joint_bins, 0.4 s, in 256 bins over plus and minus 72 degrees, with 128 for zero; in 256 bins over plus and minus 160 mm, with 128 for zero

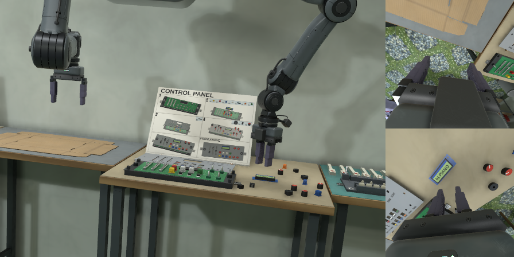R joints 40 73 -109 106 -24 -27 -29, 185 -406 74, 0 0 -100, -69 -73 0, 28. L joints -29 -5 10 130 5 -100 -16, 253 299 215, 0 0 -100, 0 -100 0, 94. Torso joints 656. Base. Camera -1247 -235 401, 99 5 -16, 7 -99 8

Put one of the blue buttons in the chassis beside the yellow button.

136 131 120 101 132 156 84 77 128 128 128 128 128 128 128 255 128 128 128 128
